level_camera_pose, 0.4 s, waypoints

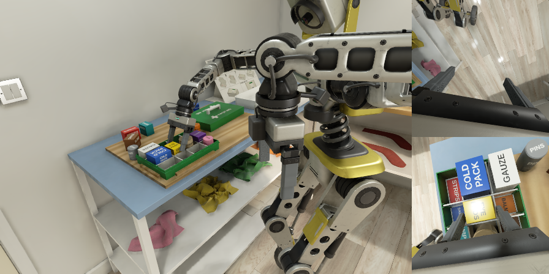R -157 450 861, -32 89 -33, -72 0 70, 69. L 105 272 385, 0 100 0, 10 0 -100, 110. Base. Camera 519, -4 44 90, 100 9 0
R461612465468589467428500570069 L526568346500600500510500400110 B500500500

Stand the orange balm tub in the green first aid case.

R461602467469590469429500571069
